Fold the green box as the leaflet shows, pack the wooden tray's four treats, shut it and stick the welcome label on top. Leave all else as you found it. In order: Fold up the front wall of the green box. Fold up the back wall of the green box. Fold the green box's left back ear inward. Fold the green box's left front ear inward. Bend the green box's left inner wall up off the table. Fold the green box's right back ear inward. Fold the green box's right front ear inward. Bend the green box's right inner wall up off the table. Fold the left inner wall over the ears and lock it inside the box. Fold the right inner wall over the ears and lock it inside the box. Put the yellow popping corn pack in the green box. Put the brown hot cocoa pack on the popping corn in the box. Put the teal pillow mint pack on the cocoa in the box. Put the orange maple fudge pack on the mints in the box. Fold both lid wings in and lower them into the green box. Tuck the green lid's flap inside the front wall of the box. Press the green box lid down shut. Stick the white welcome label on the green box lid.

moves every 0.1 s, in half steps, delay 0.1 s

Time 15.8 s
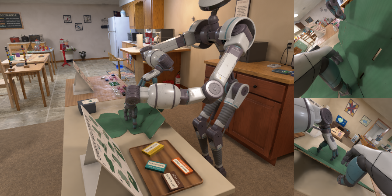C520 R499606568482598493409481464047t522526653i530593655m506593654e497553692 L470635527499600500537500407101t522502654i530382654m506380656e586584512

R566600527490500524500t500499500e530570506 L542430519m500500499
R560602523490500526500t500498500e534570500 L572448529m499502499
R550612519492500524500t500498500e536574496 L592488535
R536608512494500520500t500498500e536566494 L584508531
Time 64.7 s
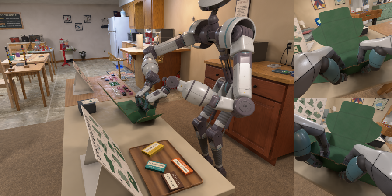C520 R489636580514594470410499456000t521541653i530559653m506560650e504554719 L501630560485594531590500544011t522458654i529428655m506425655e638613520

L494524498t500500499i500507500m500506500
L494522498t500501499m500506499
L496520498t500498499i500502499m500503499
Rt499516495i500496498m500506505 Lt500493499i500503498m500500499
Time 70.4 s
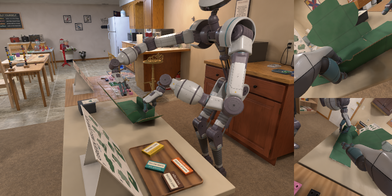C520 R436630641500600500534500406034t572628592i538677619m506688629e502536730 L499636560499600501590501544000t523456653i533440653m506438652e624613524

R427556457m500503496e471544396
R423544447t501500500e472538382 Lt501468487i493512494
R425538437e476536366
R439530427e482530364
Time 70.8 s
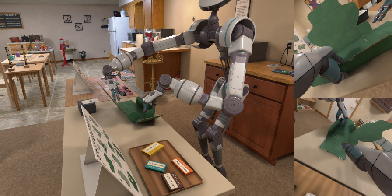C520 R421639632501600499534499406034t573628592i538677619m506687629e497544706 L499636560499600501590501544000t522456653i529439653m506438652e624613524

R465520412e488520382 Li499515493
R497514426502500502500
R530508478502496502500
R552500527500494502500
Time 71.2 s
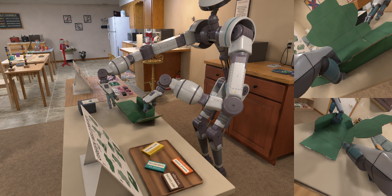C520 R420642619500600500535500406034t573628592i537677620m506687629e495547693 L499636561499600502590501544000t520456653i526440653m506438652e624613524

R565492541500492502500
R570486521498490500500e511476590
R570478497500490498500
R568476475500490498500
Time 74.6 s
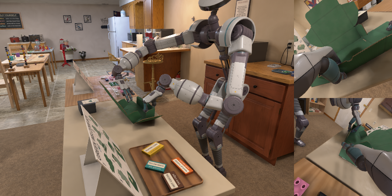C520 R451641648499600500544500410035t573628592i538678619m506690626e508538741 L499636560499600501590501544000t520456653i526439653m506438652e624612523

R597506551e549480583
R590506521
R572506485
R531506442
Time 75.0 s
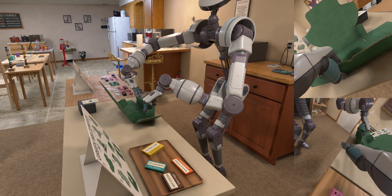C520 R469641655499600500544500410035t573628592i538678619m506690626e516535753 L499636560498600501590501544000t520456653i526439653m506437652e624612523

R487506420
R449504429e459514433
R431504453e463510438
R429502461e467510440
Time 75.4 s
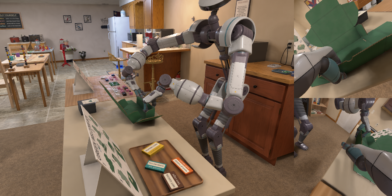C520 R466642643500600500544500410035t573628592i538678619m506690626e509538742 L499636560498600501590501544000t520456653i526439653m506438652e624612523

R439502449m499501499e469514436
R457500433m498501498e471512436
R479502422m497500499e475510440
R505502420m497501498e481506450
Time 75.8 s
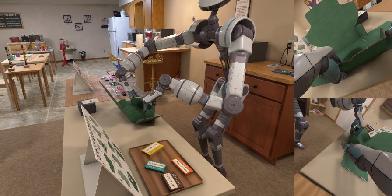C520 R455642632501600500545499411035t573628592i538678619m507690626e503541729 L499636560499600501590501544000t520456653i526439653m506438652e624612523

R525502424m498501499e486502464
R543502433e490498478
R551504443e494498486
R534502464m501499501
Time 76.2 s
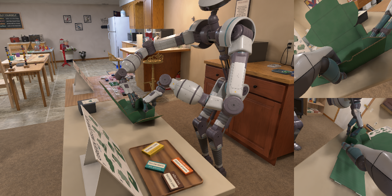C520 R461642618500600500544500410035t573628592i537677620m505691625e501541723 L499636560499600501590501544000t520456653i526439653m506437652e624612523

R508502488
R476504520
R451504539
R445502559
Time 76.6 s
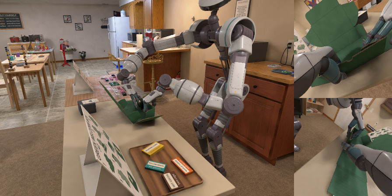C520 R461642617500600500544500410035t573628592i537678619m506689626e501542724 L499636560498600501590501544000t520456653i526439653m506437652e624612523

R455502563e508496524
R475502544
R490502516
hold
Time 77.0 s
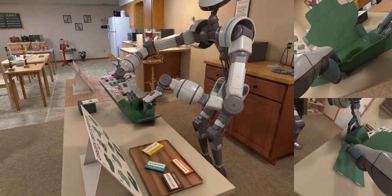C520 R454642628500600499544499410035t573628592i538677619m506689626e502541727 L499636560498600501590501544000t520456653i526439653m506437652e624612523

hold
R480490536
R459480575
R445478601500502500500e515484542
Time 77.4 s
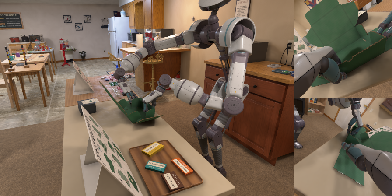C520 R452641632500600500544500410035t573628592i538677619m506689626e504540731 L499636560498600501590501544000t520456653i526439653m506438652e624612523

R447490601e514486534
R445500599e510494524
R447510599e508504518 L502518494
R447512597e506506510 L500498494
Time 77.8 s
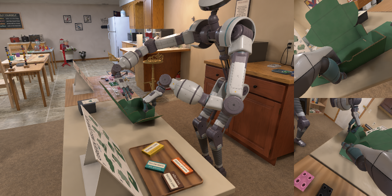C520 R442638653500600499544499410035t573628592i538677619m506689626e506539737 L499636560498600501590501544000t520456653i526439653m506437652e624612523

R449514591e504506504 L496474492
R467514558 L494450494
R490516520 L496438498t505473490i503515494
R502516496 L496436500t504479493i503511496m500502499
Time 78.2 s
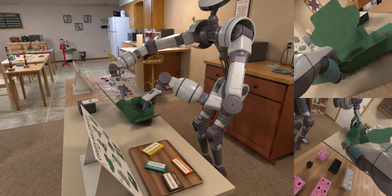C520 R434641668500600499544499410035t573628592i538677619m506689626e507541737 L498630559500600501590500544000t520455653i526438653m506436652e620611522

R504516490 L494442498i502512495
R512512476 L496464498t503478492i500514494m501503498
R521506458 Lt503475490i499516492m501505497
R527502448 Lt503472489i498517492m501506497
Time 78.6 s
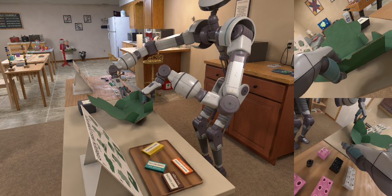C520 R435643665500600500544500410035t573628592i538677619m506689626e507542736 L497620559500600501590500544000t521455653i531438654m506435653e616609522

R527500450e496496494 L502506500t504471488i499518491
R518500466 L504526500t504477492i503514494m500505498
R508498482 L504548502t505480493i503512495m500504498
R504500494 L506564504t504477491i500514493e528510502
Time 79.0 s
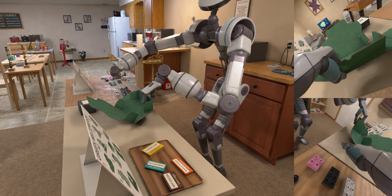C520 R440643656500600500544500410035t573628592i538677619m506689626e506541735 L498623559500600501590500544000t521455653i530438654m507436653e618610522

R502496494 L506562504498502500500t504473490i499516492m500505497
R504496494 L508562502t503479492i500512494m500503498
R504492492 L506560502t503480493
R506466488m500501499 L502538502t503477491i500515494m500504498
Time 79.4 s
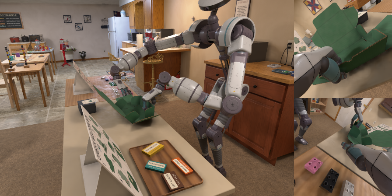C520 R440643655500600500544500410035t573628592i538677619m506689626e506541735 L499635560500600500590500543000t521455653i529437653m506436652e623612523

R508436482 L502520502t503472489i500515494
R512424472e498460518 Lt504470488i499516493m500505498
R516426462
R521432452 Li499516492
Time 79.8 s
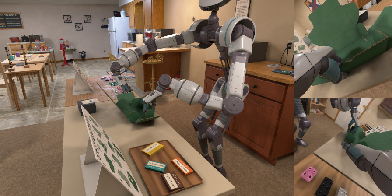C520 R443630651499600500544500410035t573628592i538677619m506689626e506534738 L499636560498600500590501544000t520455653i528438653m506436652e624613523

R525436444
R529446438e492476494
R533454432e490478488
R535466428e488482482
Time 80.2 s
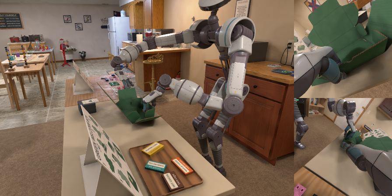C520 R448618640499600500544501410035t573628592i538677619m506689626e505529737 L499636560498600500590501543000t519455653i526438653m506437652e624613523

R533476430
R521488452m501502498
R506496480
hold
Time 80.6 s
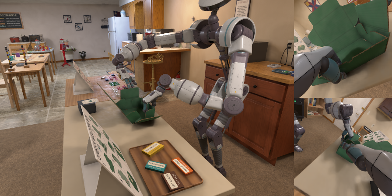C520 R453613628500600500544501410035t573628592i538677619m507690626e503528734 L499636560498600500590501543000t519455653i526438653m506437652e624612523

hold
hold
Ri500499501m499500500
Rt512491505i499494507m500497503
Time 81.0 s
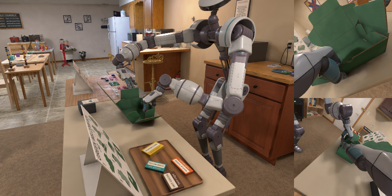C520 R453613628500600500544500410035t573628592i538677619m507690625e503528734 L499636560498600500590501543000t519455653i526438653m506437652e624612523

Rt527461524i496482518m499483514
Rt516425547i494465528m499469522
Rt475398554i494463524m499457522
Rt426398537i496476514m500461514
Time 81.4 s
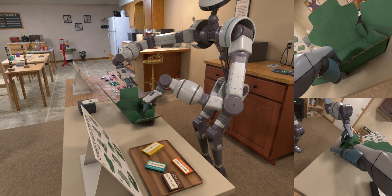C520 R453613628500600500544500410074t591556639i532644647m506657648e503528734 L499636560498600500590501543000t519455653i526438653m506437652e624612523

Rt438435515i498485507
Rt461470499m500485502
Rt485487497i500498501m500490501
Rm500493500
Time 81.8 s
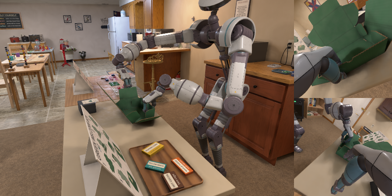C520 R453613628500600500544500410118t525491653i530630653m506628655e503528734 L499636560498600500590501543000t519455653i526438653m506437652e624612523

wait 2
Rm500502500
R498500498t500505501i500496501m500497500
R498486498t500508501i500493501m500495500
R498468498t500511501i500490501m500492500
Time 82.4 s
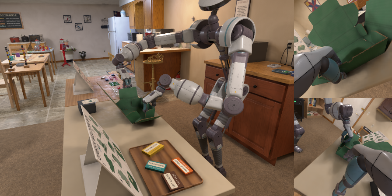C520 R453613628500600500544500410115t522490653i530627654m506623655e503528735 L499636560498600500590501543000t519455653i526438653m506437652e624612523

R498454498t499511500i500490500m500491500
R498454498t499511500i500490500m500490500
R494456488502500496500t500510500i500490500m500490500e494476492
R492462478504502492500t500510500i500490500m500490500
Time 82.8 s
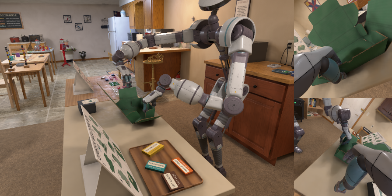C520 R453604628500600500544500410088t521504653i530613655m506611655e503524735 L499636560498600500590501543000t519455653i526438653m506437652e624612523

R488474464506504490500t500511500i500490500m500490500
R487488454508504488500t500511500i500490500m500489500
R487498450508504486500t500510500i500490500m500489500
R487502448508504486500t500509500i500489500m500489500
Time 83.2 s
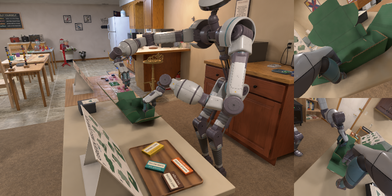C520 R452599621507600504542501409061t521517653i530600655m506598655e498523725 L499636560498600500590501544000t519455653i526438653m506437652e624612523

R487506450508504486500t500509500i500489500m500489500
R487506448508504486500t500509500i500489500m500495500e479502430
R485508450506504486500t500509500i500495500m500495500e481502430
R485508448506504486500t500503500i500495500m500496500
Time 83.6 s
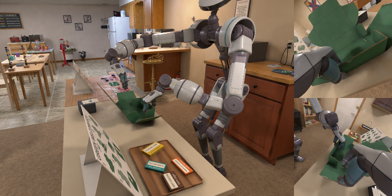C520 R450600611517598509539501408038t521528653i530586655m506587655e494524711 L499636560498600500590501544000t519455653i526438653m506437652e624612523

R487506450508504486500t500503500m500497500
R487506448508504486500t500503499i500495499m500498499
R487508450508504488500t500502500i500500499m500500499
R487508450508504488500i500501500
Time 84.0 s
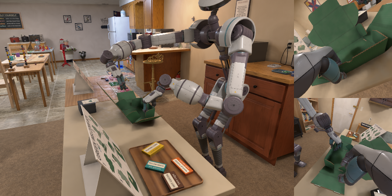C520 R447600602528595513537502407029t521533653i530582654m506583654e491526695 L499636560498600500590501543000t519455653i526438653m506437652e624612523

R487506450508504486500
R485508450508504486500m500500501e499508410
R485514452508504488500e503510408
R487518454508504490500e507514408
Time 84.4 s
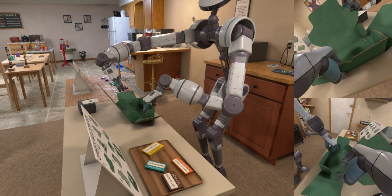C520 R445601592537591517534503406030t521533653i530583655m506584654e490529678 L499636560498600500590501544000t519455653i526438653m506437652e624613523

R491528460504502492500
R492540470502502496500
R492548480502500498500
R492548484502500500500
